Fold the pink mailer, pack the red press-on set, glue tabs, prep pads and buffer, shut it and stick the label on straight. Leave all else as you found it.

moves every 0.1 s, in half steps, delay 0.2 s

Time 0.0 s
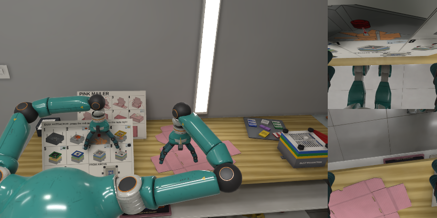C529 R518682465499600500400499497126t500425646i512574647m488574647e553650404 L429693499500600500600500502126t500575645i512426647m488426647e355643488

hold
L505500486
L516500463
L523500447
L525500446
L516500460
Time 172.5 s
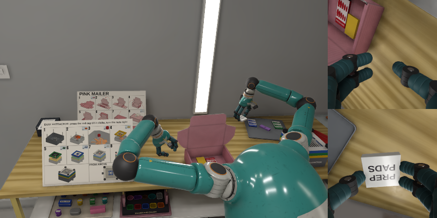C529 R621700591491599510418498443044t500469645i512530647m488530646e691658549 L511702505542587527427550452026t500522645i512479646m488479646e469651416

B489526470
L500500500 B487530465
B486533461
B485535458
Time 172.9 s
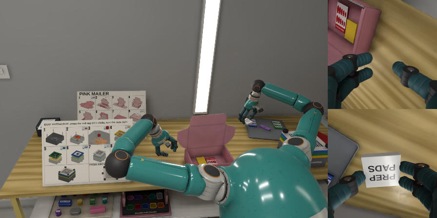C529 R627700582492599511414498450044t500469645i512530647m488530646e693658538 L511702505544587524424550458026t500522645i512479646m488479646e463651418

B485536457
B484536457
B485536457
B485535458
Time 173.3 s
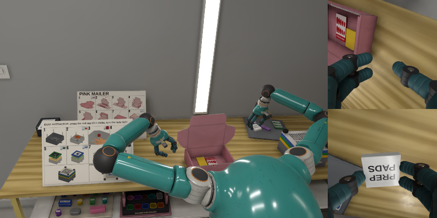C529 R636699563493599512407498463044t500469645i512530647m488530646e695658507 L510702503547587517419550469026t500522645i512479646m488479646e450651425

B486532461
B488529466
B489525470
B491521475
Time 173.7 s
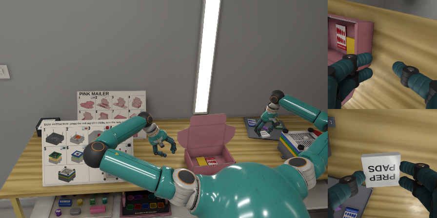C529 R641699547495599513403498474044t500469645i512530647m488530646e693658485 L509702502548587512416550479026t500522645i512479646m488479646e440651432

B493516481
B495511487
R501502501 B498505493
hold
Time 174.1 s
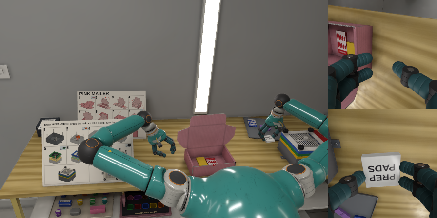C529 R643699539496599513402499480044t500469645i512530647m488530646e692658474 L509702502549587509415550484026t500522645i512479646m488479646e436651436

hold
hold
hold
R469504495
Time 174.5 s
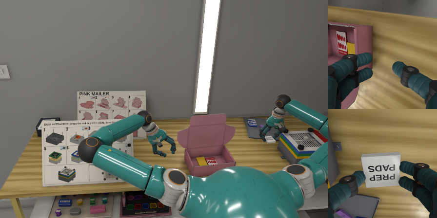C529 R644700538496599513402498480044t500469645i512530647m488530646e692658472 L509702502549587508415550485026t500522645i512479646m488479646e435651437

R436510488
R411514486
R399516483
R394518483
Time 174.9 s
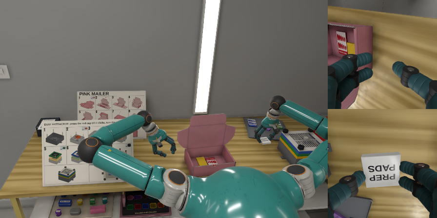C529 R635701536496599513402499480044t500469645i512530647m488530646e690659475 L509702502549587508415550485026t500522645i512479646m488479646e435651437

R392518482e448510553
R394518480e440504553
R394516480
R394518483
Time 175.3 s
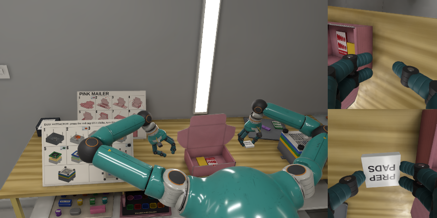C529 R609705531496599513402499480044t500469645i512530647m488530646e676662490 L509702502549587508415550485026t500522645i512479646m488479646e435651437

R394518483
R395518482
R395516482
R408514483e421502529
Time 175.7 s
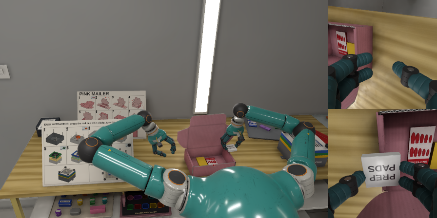C529 R586709527497599512402499481044t500469645i512530647m488530646e659665500 L509702502549587508415550485026t500522645i512479646m488479646e435651437

R426512487
R457506492
hold
hold
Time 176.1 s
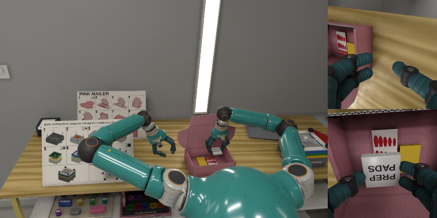C529 R570712524497599512402499480044t500469645i512530647m488530646e647666505 L509702502549587508415550485026t500522645i512479646m488479646e435651437

hold
R500528500
R500556500
R500572500i500492498m500494500
